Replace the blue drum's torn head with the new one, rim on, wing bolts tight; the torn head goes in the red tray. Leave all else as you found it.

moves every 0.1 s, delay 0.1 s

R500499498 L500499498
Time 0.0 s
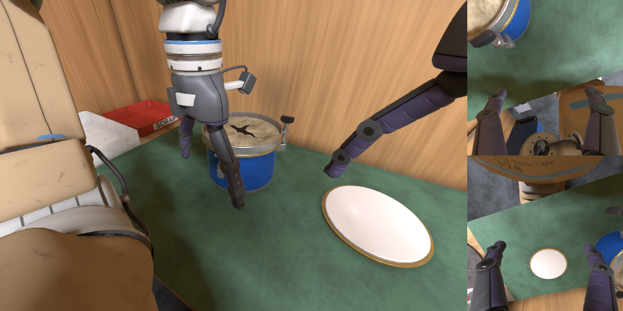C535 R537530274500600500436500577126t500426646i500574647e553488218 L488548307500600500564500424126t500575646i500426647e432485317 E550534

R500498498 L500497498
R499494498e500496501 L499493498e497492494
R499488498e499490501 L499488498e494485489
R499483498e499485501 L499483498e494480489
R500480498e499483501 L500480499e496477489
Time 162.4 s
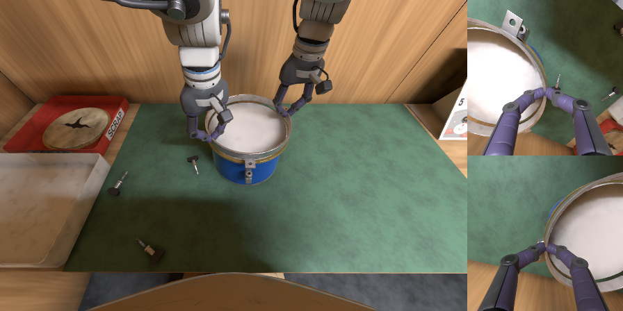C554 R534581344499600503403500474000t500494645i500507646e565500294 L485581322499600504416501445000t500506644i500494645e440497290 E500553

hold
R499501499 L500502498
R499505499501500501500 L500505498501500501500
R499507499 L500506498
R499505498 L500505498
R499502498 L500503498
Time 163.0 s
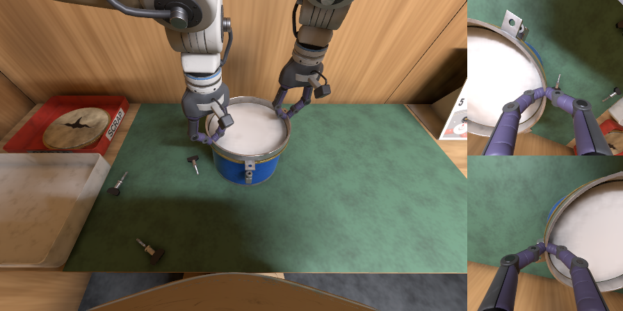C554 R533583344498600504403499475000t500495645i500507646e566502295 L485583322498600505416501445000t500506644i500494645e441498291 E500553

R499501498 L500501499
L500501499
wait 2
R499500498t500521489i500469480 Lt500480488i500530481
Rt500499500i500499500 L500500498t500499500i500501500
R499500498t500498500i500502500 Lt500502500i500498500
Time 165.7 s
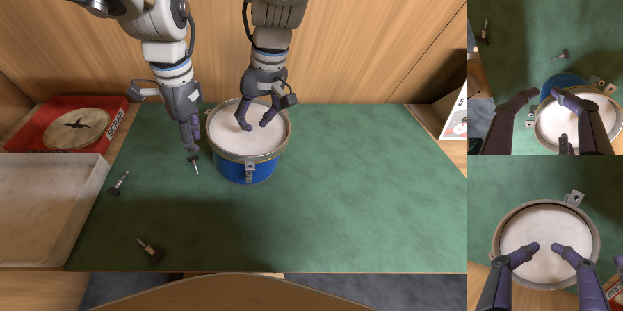C554 R512578330497600504408499462018t500483646i500517647e556498292 L476578316505600499499501600019t500517646i500483647e433485281 E500553

L474501482500520501500e473501500
L485500489499532501500e487503502
L495499496499545501500
L500499499500551501500e508501502
L502498499500552501500
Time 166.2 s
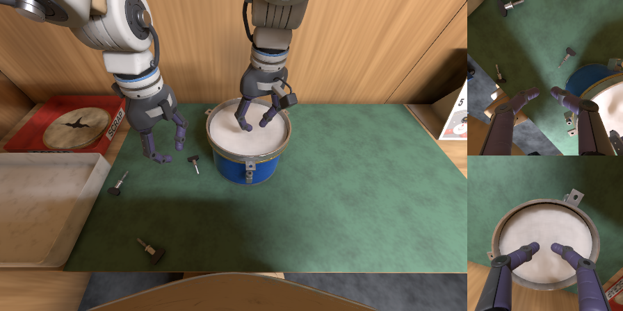C554 R512578330497600504408499462018t500483646i500517647e557498292 L466579310503600496556501583019t500517646i500483647e422484280 E500553

L502499499500553500500e509501502
L501499499500553500500
L500499499500552500500e508500501
L501498499500550500500e506502503
L501499499500537500500
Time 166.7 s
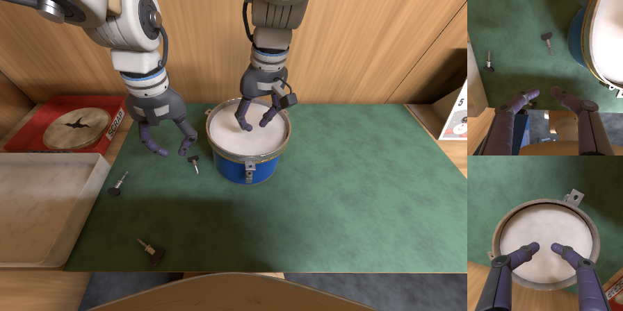C554 R512578330497600504408499462018t500483646i500517647e556498292 L466579310499600495600501500019t500517646i500483647e426484280 E500553

L500499499500523500500
L500499498500511500500
L500499498500505500500
hold
hold
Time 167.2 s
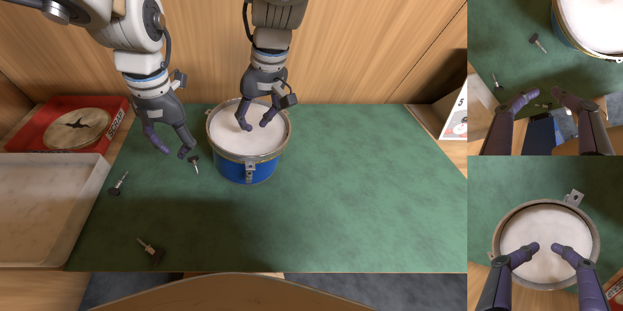C554 R512578330497600504408499462018t500483646i500517647e556498292 L466579310498600496595501468018t500517646i500483647e427483280 E500553

hold
hold
hold
R501498499
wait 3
B500503500
B500513500
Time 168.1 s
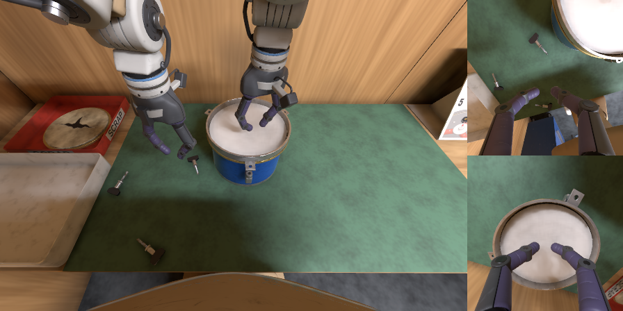C554 R512578330497600504408499462018t500483646i500517647e556498292 L466579310498600496595501469019t500517646i500483647e427483280 E500553

B500527500
L496499499 B501540499
B501551499
R498499499 B501558500
B501560500
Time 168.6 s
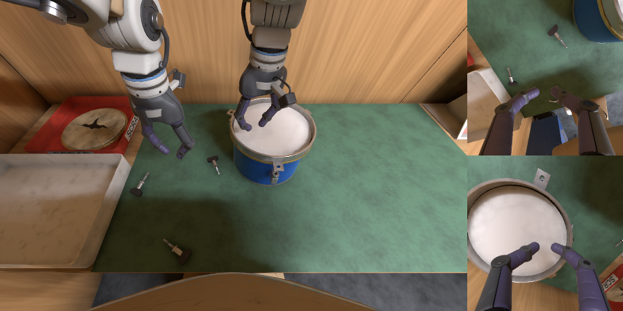C554 R512578330497600504408499462018t500483646i500517647e559498292 L466579310498600495595501469018t500517646i500483647e429483280 E500553

B501560500
B501553500
B501544500
B500532500
B500519500
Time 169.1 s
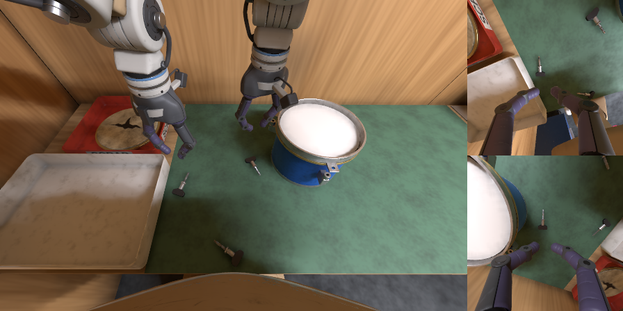C554 R513578330498600504408499462018t500483646i500517647e560498292 L467579310498600496595500469018t500517646i500483647e430483280 E500553

hold
hold
hold
hold
hold
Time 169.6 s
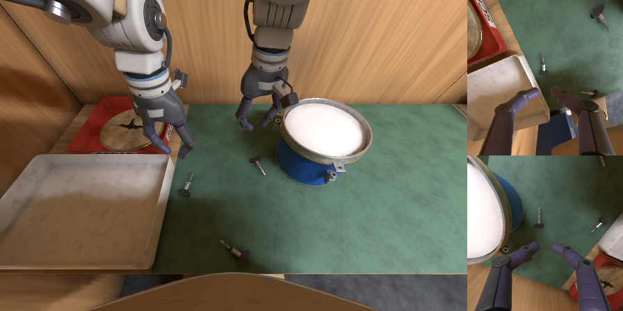C554 R512578330497600504408499462018t500483646i500517647e556498292 L466579310498600495595501469019t500517646i500483647e427483280 E500553

hold
hold
R502509498500500499500 L502509498501500501500
R504522498499500498500 L504520497503500503500
R505534498499499497500 L506531497504500504500
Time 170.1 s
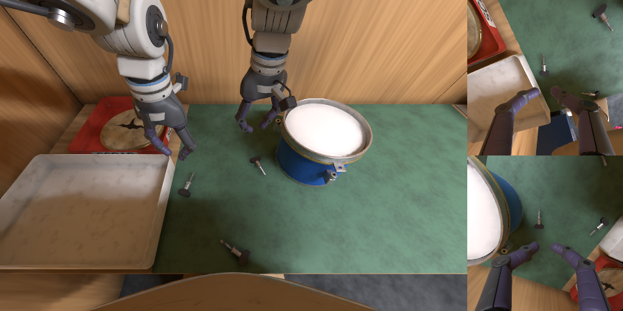C554 R512581330498600504408500462018t500483646i500517647e556499292 L467582310497600496595502469018t500517646i500483647e427484281 E500553

R506540498499499497500 L507537497504500505500
R506540498500499497500 L504538497504500505500
R507540498500499498500 L502538497504500504500
R507535499 L498534499e508525518
R506531500500500499500 L495530500e499527519
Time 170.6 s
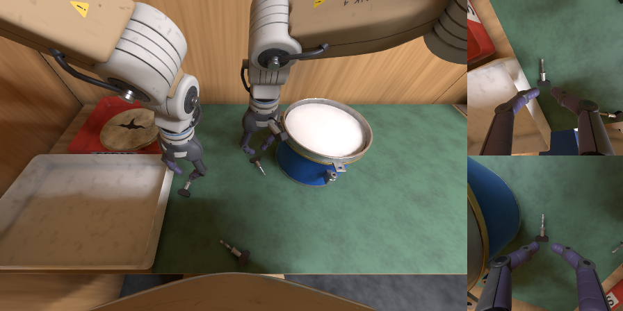C554 R516602329503600502408504460018t500483646i500517647e555510298 L469602309488599503594512469019t500517646i500483647e438493289 E500553

R504524500 L494524501501500500500e495524516
R503517500 L495517500e494520513
R503510499 L497509499e496513508
L499503499
R501500499 L500500499
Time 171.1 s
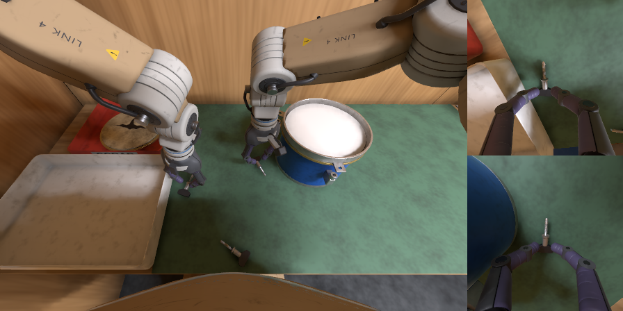C554 R518613330504600502408504460018t500483646i500517647e556518301 L466613310488599503594512470018t500517646i500483647e437505296 E500553

hold
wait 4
R499499498
hold
hold
R500498499
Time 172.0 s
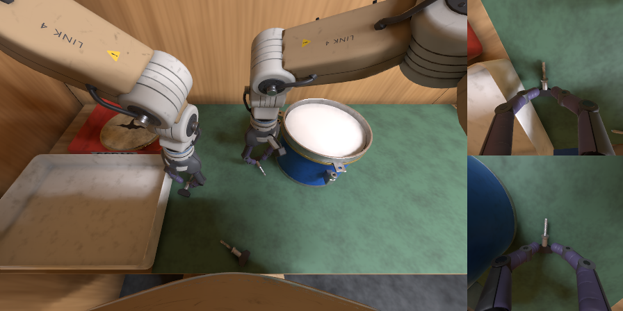C554 R517613330504600502408504460018t500483646i500517647e555518301 L466613310488599503594512470018t500517646i500483647e437505296 E500553

hold
R500499499 L500500499
R500504500500501500500 L499504499500500498500
R501509501500502500500 L499508499500500497500
R501509501500502501500 L499509499499500497500
R501507500 L499508499e493512506
R501506499 L499506499500500499500e493513506
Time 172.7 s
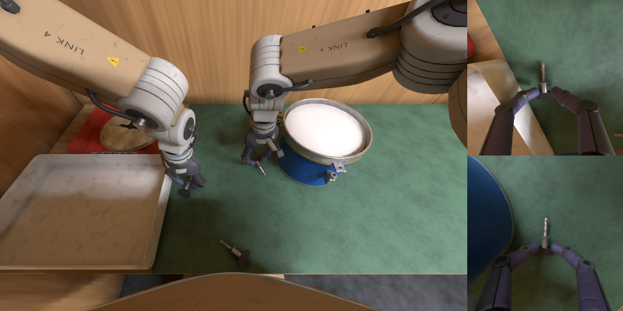C554 R517616331504600501408504462018t500483646i500517647e555521302 L466616310491600503595509470019t500517646i500483647e435507297 E500553

R500505499 L499505499e494511505
R500502499 L500503499e497509504
R500500499500501500500 Le499504502
hold
hold
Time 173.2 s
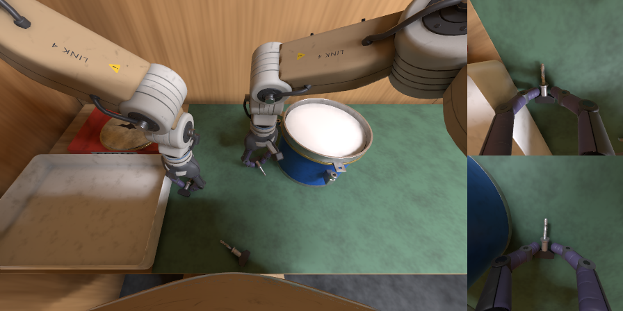C554 R517619331503600501407504463018t500483646i500517647e555522302 L466619310492600502595508470018t500517646i500483647e432511299 E500553

R501500499500500501500t500504500i500495500 L500500499500499499500t500496500i500505500
R502501498 L501501499499499498500
Rt500504500i500495500 L501501499499500497500t500495500i500505500
R501500498500499501500t500504500i500496500 L501501499499500497500t500496500i500505500
Rt500504500i500496500 L501501499t500496501i500505500
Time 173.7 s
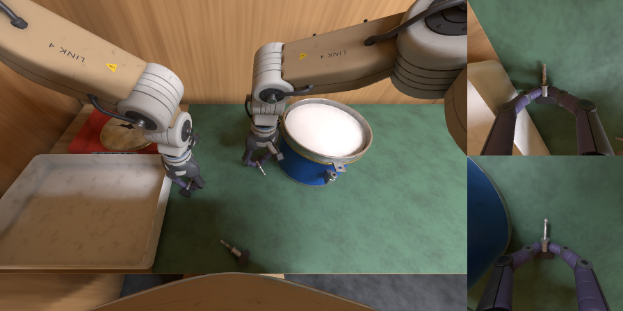C554 R517619331502600501407502463010t500487646i500513646e556523303 L466619310495600502595505470010t500513646i500487647e430512300 E500553

Rt500499500i500500501 L501501499500500499500t500498499i500505498
R501501499t500504498i500492497 L500501499500500499500t500493497i500514494
Rt500510495i500484493 L500501499t500488494i500522489
Rt500515493i500479489 Lt500487493i500522488
Ri500480490 Lt500486493i500522489
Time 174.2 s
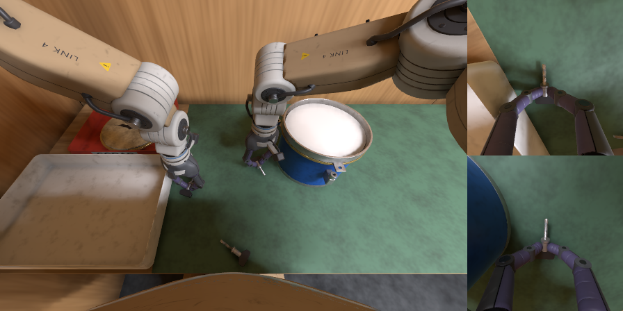C554 R517619331501600501407501462006t500489645i500511646e557523303 L467619310498600501595502470005t500511645i500489646e428512300 E500553

R501498498 L501499498
R500496498 L501497498
R499494498 L502494498
R498491497 L502491498
R498489497 L502489498t500492496i500515493
R497488497 L502488499t500492496i500515492
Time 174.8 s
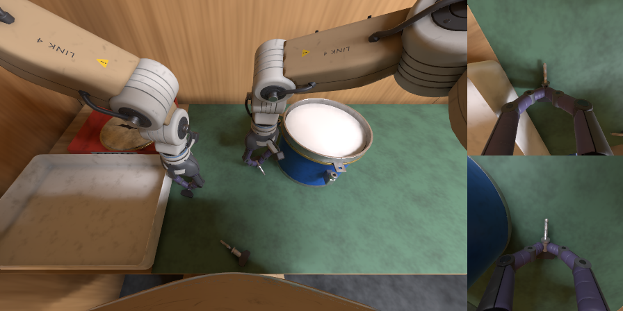C554 R517617330501600501407502462004t500490645i500510645e557521302 L467617310498600501595502470000t500506643i500494645e428511299 E500553

R498490498 L502490499t500491496i500516492
R499492498 L502493498
L502496498t500501503i500500503
R500497499 L501497499i500501502
R500498499t500499503i500502503 Lt500498502
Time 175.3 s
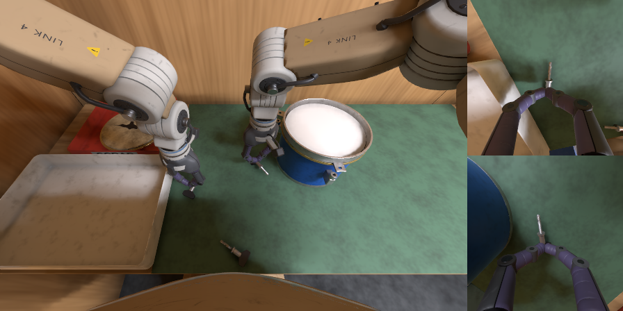C554 R516613330501600501407502462000t500494643i500505643e556519301 L468613309498600501595502470000t500507645i500495646e428508298 E500553

Lt500496498i500507497
Rt500501502i500500502 Lt500490495i500516492
Rt500501500i500499500 Lt500496498i500507497
Rt500507497i500490496
Rt500513494i500482491 Lt500497499
Rt500514493i500480490
R500499498500499500500t500510495i500485492 L502498498t500498499i500505498
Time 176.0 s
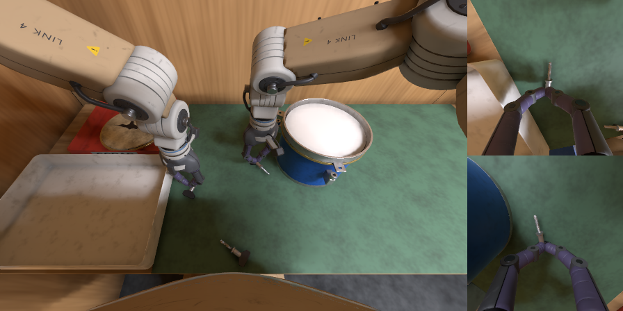C554 R516613330501600501407502462000t500494646i500506646e556519301 L468613309498600501595502470000t500507646i500494647e428508298 E500553

R497499495501495499500t500499498i500497497 L505497497500502501500t500505499i500496499
R494499492501491498500t500484500i500514500 L509495495501504502500t500516500i500483500
R492500489501488498500t500477500i500523501 L513494493501506503500t500521500i500477500
R492500489501488497500i500522502 L515494492501506503500
R494500491501490498500i500513501 L513495494501504502500
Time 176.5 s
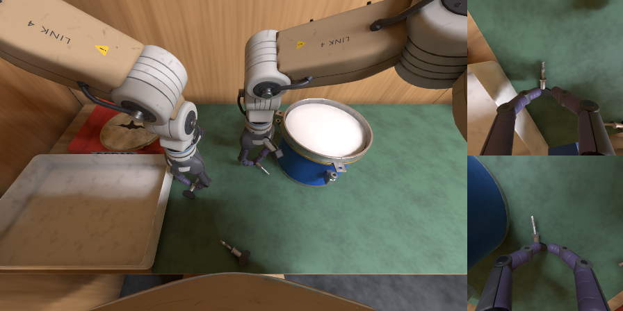C554 R513613327503600502413504452020t500480646i500516646e554518301 L471612308495600502594505465024t500522646i500481647e433507297 E500553

R496499494501493499500t500497500i500505500 L508496496500503501500t500502500
R498499496 L504498498t500499500i500499500
R499499498500499500500 L502498499500501500500t500499500
Rt500501500i500499500
hold
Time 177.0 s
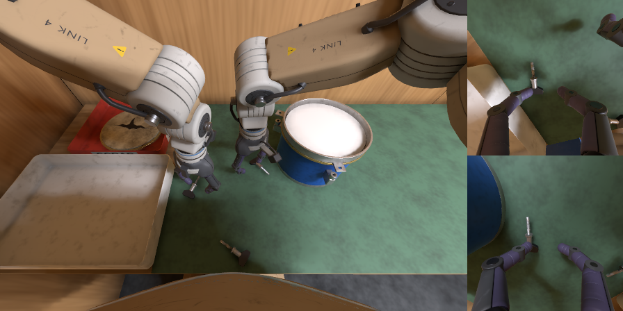C554 R511614325505600504419507442042t500470646i500529647e551518300 L475611307493600502592507460041t500529646i500471647e438506297 E500553

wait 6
Lt500501500
Lt500509503i500492503
Lt500524504i500476504
Lt500536502i500463501
Lt500532498i500464497
Lt500522496
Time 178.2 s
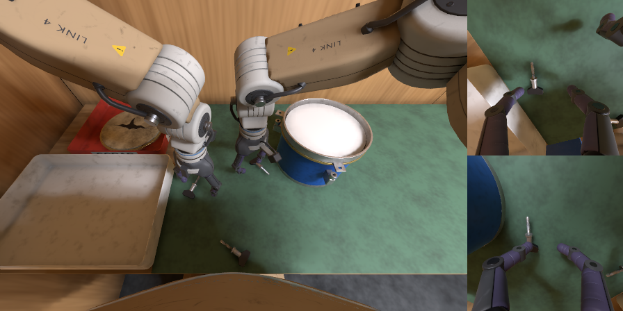C554 R511614325505600504419506442040t500471646i500528647e551518300 L475611307494600502591507460088t500553651i500449651e438506297 E500553

Li500490497
Lt500504498
hold
Rt500499501i500501500
Rt500491503i500509502
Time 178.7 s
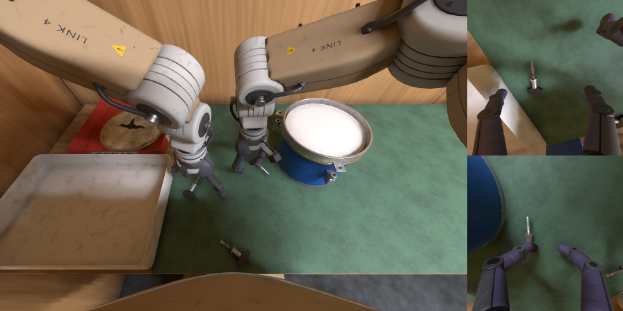C554 R511614325505600504419506442040t500471646i500528647e551518300 L475611307494600502591507460126t500575646i500426647e438506297 E500553

Rt500475505i500525504
Rt500467502i500537501
Rt500467497i500535497
Rt500478495i500523496
hold
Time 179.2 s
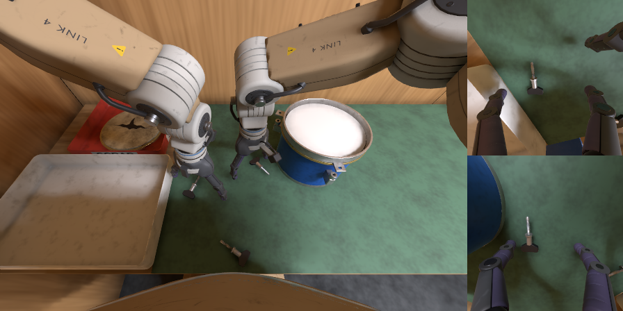C554 R511614325505600504419506442111t500436649i500563649e551518300 L475611307494600502591507460126t500575646i500426647e438506297 E500553

hold
Rt500499500
Rt500503501i500497500 Lt500497500i500503500
Rt500514500i500488500 Lt500487500i500512500
Rt500512500
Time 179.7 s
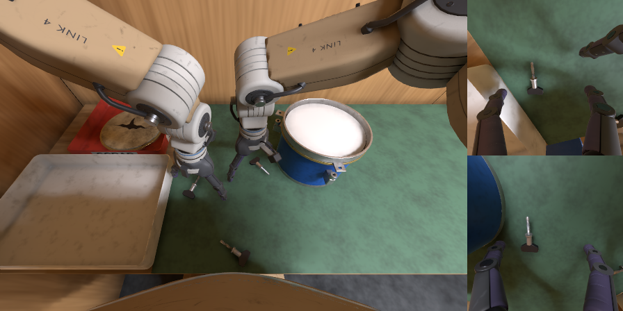C554 R511614325505600504419506442126t500426646i500573647e551518300 L475611307494600502591507460126t500574646i500427647e438506297 E500553

Rt500509499i500490499 Lt500490499i500510499
Rt500506499i500489499 Lt500493500i500510500
Rt500505500i500489500 Lt500495500i500511500
Rt500506500i500488500 Lt500495500i500511500
Rt500507500i500487497 Lt500494500i500511499
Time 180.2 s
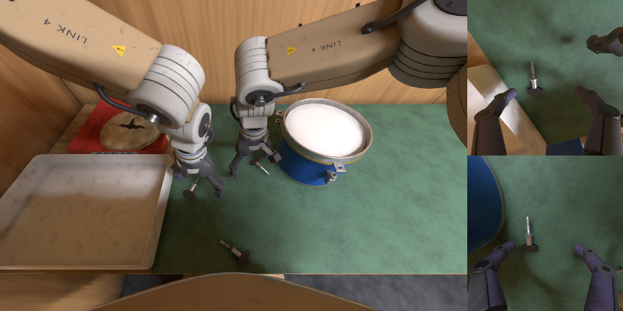C554 R511614325505600504419506442095t500442646i500554646e551518300 L475611307494600502591507460095t500557646i500446647e438506297 E500553

Rt500508500i500488493 Lt500493500i500511494
Rt500508500i500486485 Lt500492500i500512489
Rt500508498i500488487 Lt500492498i500512485
Rt500508495i500489492 Lt500492495i500511490
Rt500508491i500490497 Lt500492492i500510495
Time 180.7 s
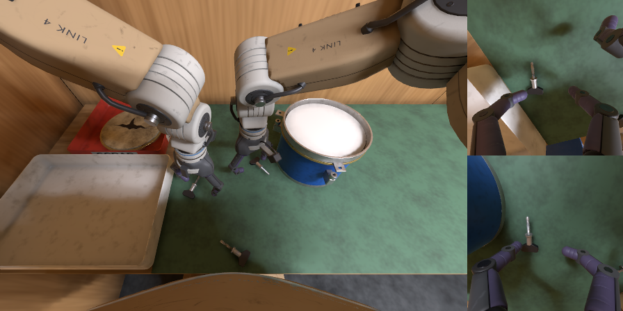C554 R511614325505600504419506442061t500454646i500532633e551518300 L475611307494600502591507460064t500546645i500466636e438506297 E500553

Rt500510488i500489499 Lt500490489i500510499
Rt500511489i500495500 Lt500489489i500506499
Rt500509493i500495500 Lt500491493i500506500
Rt500506497 Lt500494497i500505500
Rt500505500i500498500 Lt500495499
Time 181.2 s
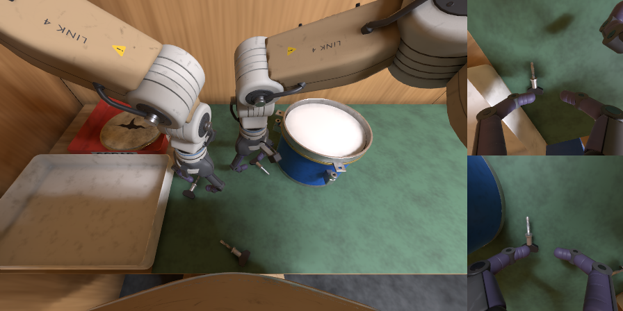C554 R511614325505600504419506442033t500471630i500520631e551518300 L475611307494600502591507460035t500530631i500478631e438506297 E500553

Rt500505500 Lt500495500
Rt500504499i500498499 Lt500495500
Rt500508497i500489495 Lt500494498i500505497
Rt500502500i500499500 Lt500498500i500500499
Rt500506498i500492496 Lt500498499i500505498
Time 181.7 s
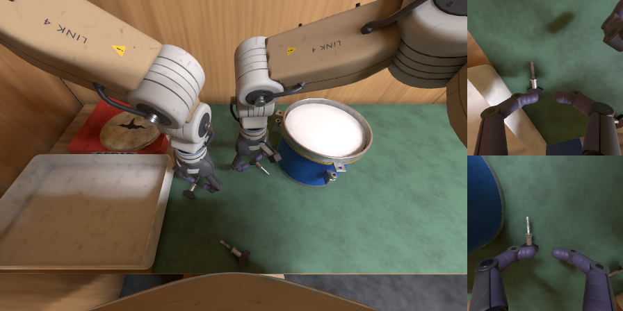C554 R511614325505600504419506442020t500479629i500515629e551518300 L475611307494600502591507460022t500521630i500483630e438506297 E500553

Rt500500502i500506503 Lt500499501i500497501
hold
hold
R508503503500499500500 L494507501500500498500
R514508507i500501500 L488515504499500496500
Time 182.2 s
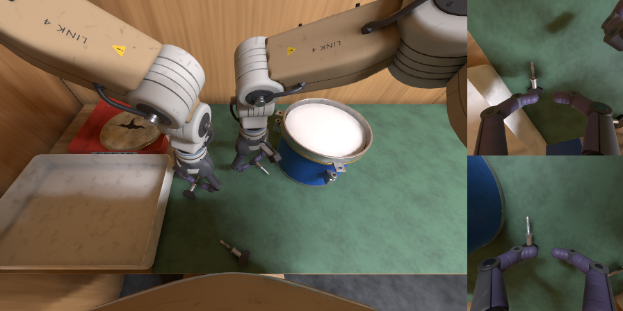C554 R511614325505600504419506442020t500481630i500518631e551518300 L475611307494600502591507460021t500519630i500482630e438506297 E500553

R515509509 L486517505498500496500
R513507508 L488513504499500497500
R509504504500500500500 L493508502499500498500
L497503500
R501499499 L499500499500500499500
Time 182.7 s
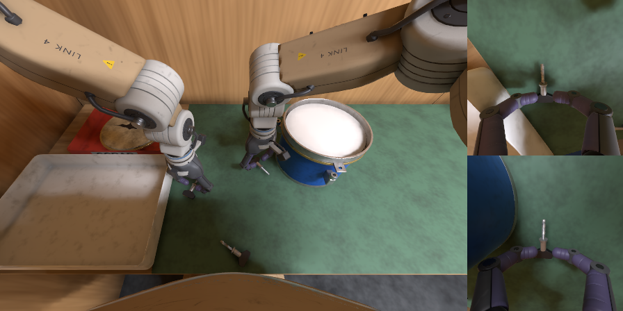C554 R518618329505600504419506442021t500481630i500518631e555520301 L470618309499600500592501460022t500519630i500481630e430512299 E500553

hold
hold
R501506500499500501500 L499504500
R501512500499500502500 L498510500
R501511500 L499511500
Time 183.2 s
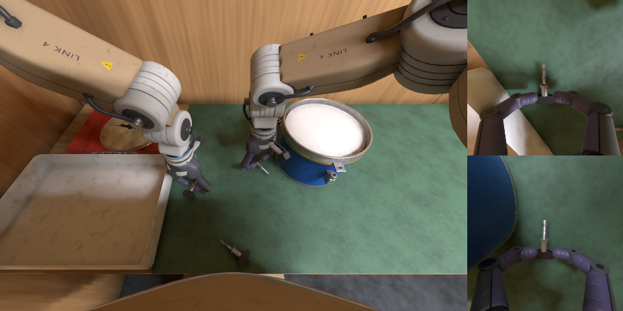C554 R518619329505600503419505441021t500481630i500518631e555521302 L469619309500600500592500460022t500519630i500481630e429513300 E500553

R501508500 L500508499
R501504499 L500504499
hold
R501500499
hold
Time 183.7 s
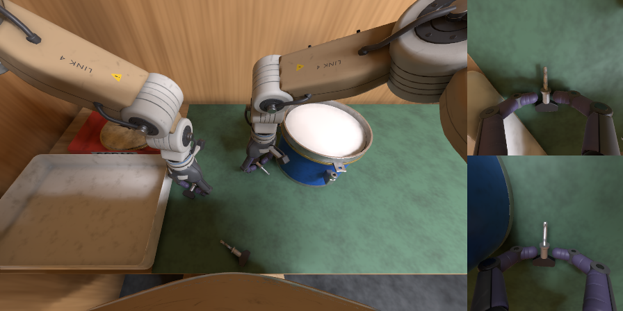C554 R518623330503600502419504441021t500481630i500518630e556524303 L469623309500600500592500460022t500519630i500481630e429516301 E500553

hold
Rt500506500i500496501 Lt500495500i500504500
hold
R501500499500500500500i500496501 Lt500495500i500504500
Rt500503500i500496501 Lt500497500i500504500
Rt500503500i500496501 Lt500498500i500504500
Rt500503500i500496501 Lt500497500i500504500
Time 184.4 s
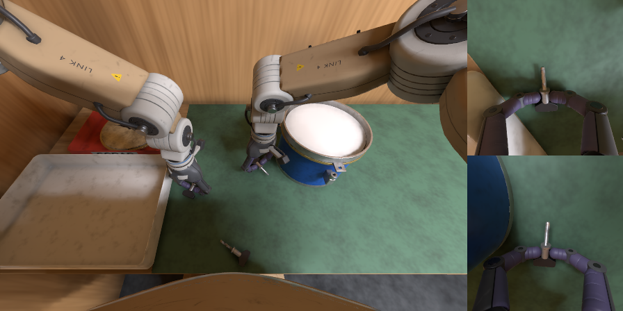C554 R518623330503600502419504441010t500487630i500514630e556524303 L469623309500600500592500460011t500513630i500486630e429516301 E500553

Rt500499499i500499500 Lt500497500i500502500
Rt500501498i500496498 Lt500500499i500502499
Lt500499498i500505497
Rt500503499i500496499
Lt500497499i500505498
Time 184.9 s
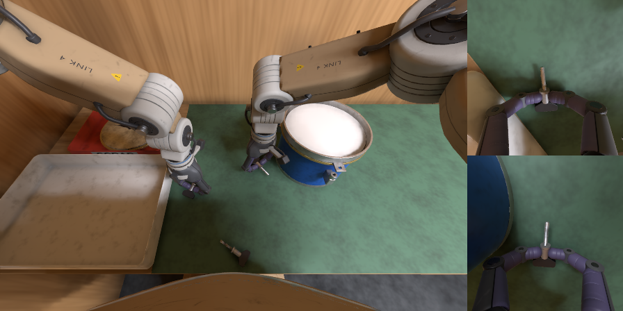C554 R518624330503600502419504441008t500487629i500511629e556524303 L469623309500600500592500460008t500513630i500488630e429516301 E500553

hold
Ri500496499
hold
hold
R500497499 L500497499
R500495499 L501495499
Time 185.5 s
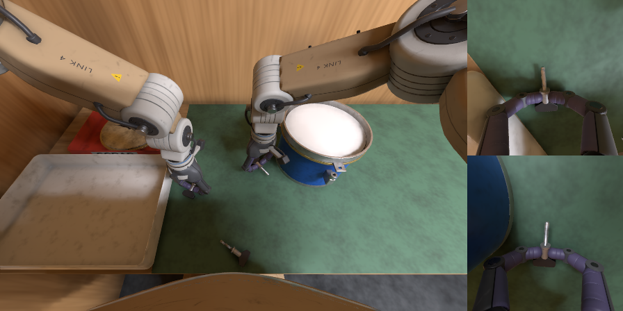C554 R518624330503600502419504441007t500488630i500511630e556524303 L469623309500600500592500460007t500512630i500489630e429516301 E500553

R500492498 L501492499
R500490498 L501490498
R500490499 L501490499
R499491499 L502491499
R499493499 L501494499
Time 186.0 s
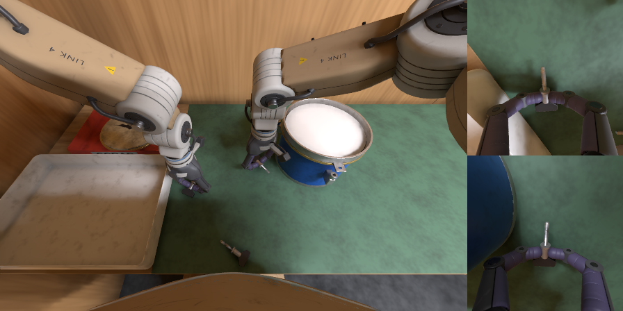C554 R518620330503600502419504441007t500488630i500511630e556522302 L469620309500600500592500460007t500512630i500489630e429513300 E500553

L500496499
hold
hold
hold
R497490498 L501491499500495501500
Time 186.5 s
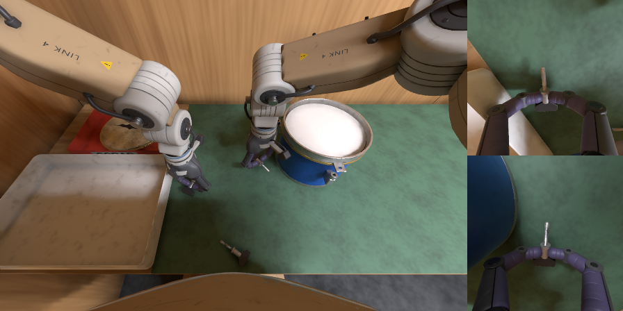C554 R518619330503600502419504441007t500488630i500511630e556521302 L469619309500600500592500460007t500512630i500489630e429512300 E500553

R493481498 L501483499500490501500
R491477498 L500479498500487500500
R491476499 L500479498500484500500
R493475499e492485493 L500480499500483500500
R495471499 L500480499500483500500e497488494
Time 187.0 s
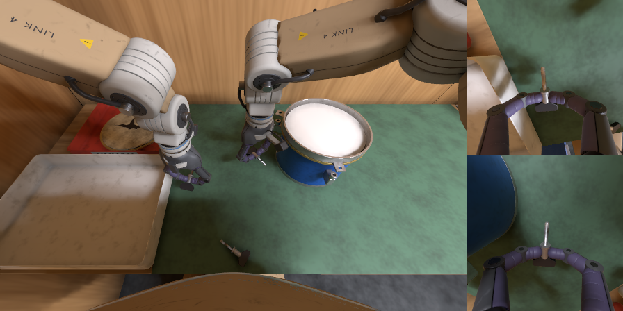C554 R514609329503600503419504441007t500488630i500511630e554516300 L470610309500600500598500481007t500512630i500489630e427508298 E500553

R496465499 L500480499500483500500
R497459499 L501481499500481500500
R498456499 L501487499500470500500
R500458498 L500495499500459500500
R504463500499497500500 L500499499500452500500
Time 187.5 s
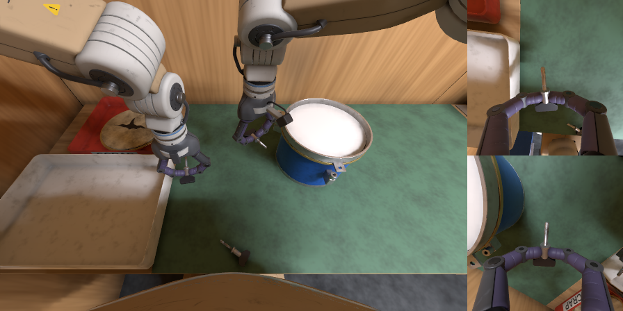C554 R512589330503600503419504442007t500488630i500511630e552505295 L469602309500600500597500525007t500512630i500489630e425503295 E500553

R509471502499493500500 L500498500500453501500
R517483505499488501500t500503499i500495498 L498491505500464501500
R524491506499484501500 L495483510500476500500
R527495506498483501500 L492477515500482500500
R525496506498483501500 L489474518500484500500e495487492
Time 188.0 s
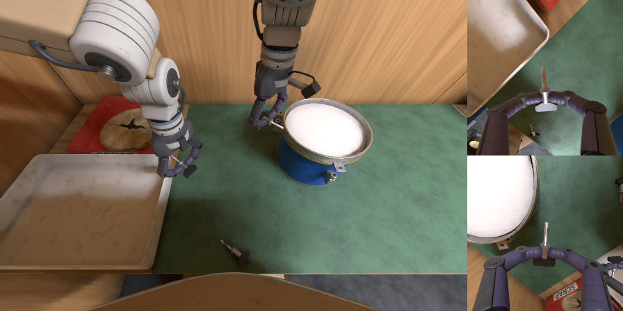C554 R519578332501600501432502427007t500488630i500511630e556497291 L468597313500600500561500579007t500512630i500489630e422505296 E500553

R521496505499485501500 L489472520500484500500
R516497503500490500500 L489472519500483500500
R509498501500495500500 L490476516500483501500
L493481513500482501500
R501499499 L496488507501471500500
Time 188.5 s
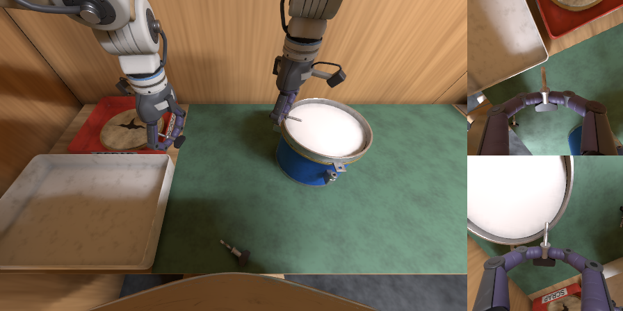C554 R527577335500600500447500415007t500488630i500511630e563495291 L462584323500600499533501594007t500512630i500489630e419498292 E500553

L499495502501459500500e501499500
L500499499500453500500e502501501
L501499498500454500500e502502501
L500499499500466500500e503500500
L500499499500478500500
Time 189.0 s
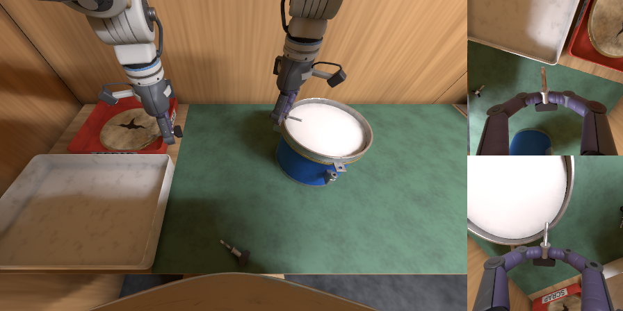C554 R528577335500600500447500415007t500488630i500511630e563495291 L461582324500600499460501591007t500512630i500489630e419498292 E500553

L500499498500489500500
L500499498
L500498499500499500500
hold
L501499499
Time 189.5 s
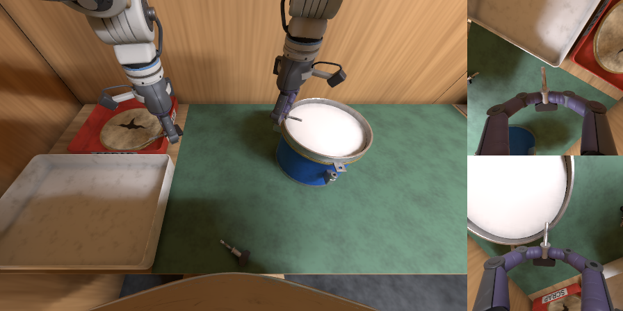C554 R528577335500600500447500415007t500488630i500511630e563495291 L461582324500600499446501584007t500512630i500489630e419498291 E500553

hold
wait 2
B499497500
B495489500
B490478500
B485467500
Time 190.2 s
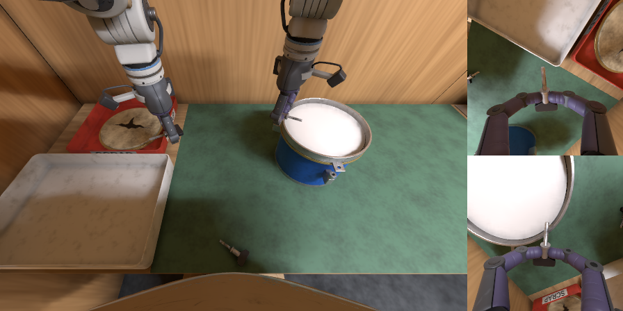C554 R528577335500600500447500415007t500488630i500511630e564495290 L462583324501600499447501585007t500512630i500489630e420498291 E500553

B481458499
R501499498 B477451499
B476448500
L498499499 B475445500
B476448499
